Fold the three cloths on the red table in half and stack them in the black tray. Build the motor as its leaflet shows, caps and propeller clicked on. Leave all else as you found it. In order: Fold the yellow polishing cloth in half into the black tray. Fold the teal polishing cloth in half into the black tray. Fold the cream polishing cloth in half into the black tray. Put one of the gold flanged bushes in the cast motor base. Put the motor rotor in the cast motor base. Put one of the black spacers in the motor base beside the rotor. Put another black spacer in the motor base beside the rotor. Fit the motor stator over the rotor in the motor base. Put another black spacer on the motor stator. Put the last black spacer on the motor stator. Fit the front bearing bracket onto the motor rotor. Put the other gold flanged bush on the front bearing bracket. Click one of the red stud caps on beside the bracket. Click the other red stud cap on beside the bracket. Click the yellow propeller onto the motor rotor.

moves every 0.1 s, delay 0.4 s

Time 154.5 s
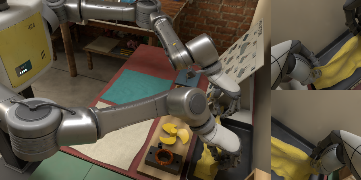C539 R557649352506600503593496464000t518546632i525561635m506561635r489556631e444596333 L570645395500600494414503551000t518454632i525439635m507437634r489442631e509597493

Rt501514494 L499506501t501486494
Rt501514494 L499503501t501486494
Rt501514494 Lt501486494
Rt501514494 Lt501486494
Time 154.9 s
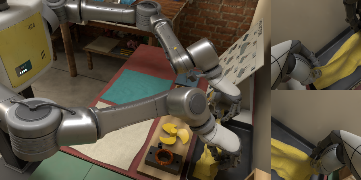C539 R557649352506600503593496464000t518546632i525561635m506561635r489556631e444596333 L570649395500600494414503551000t518454632i525439635m507437634r489442631e508599492

Rt501514494 Lt501486494
Rt501514494 Lt501486494
R499499500t501514494 Lt501486494
R500500500t501514494 L500500500t501486494
R501502499t501514494 L501502500t501486494
R502504498t501514494 L502504500t501486494
R503506498t501514494 L503505499t501486494
